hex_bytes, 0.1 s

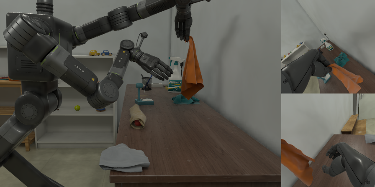R 124 93 1034, 79 58 22, 27 0 -96, 35, tips 15 22 124, 21 72 125, 4 72 125, -13 72 122, -28 74 109. L 222 -66 1112, 12 97 20, -14 21 -97, 0, tips 14 -42 124, 17 -53 126, 3 -47 124, -13 -47 122, -27 -49 110. Base. Camera 1108, 0 18 98, 100 -1 0

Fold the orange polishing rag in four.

82A8028427F8807813A3A8008008008008008008008008008008008008008008008007FD7FA800800800FFF800800800800800800800800800800800800800800800800800800
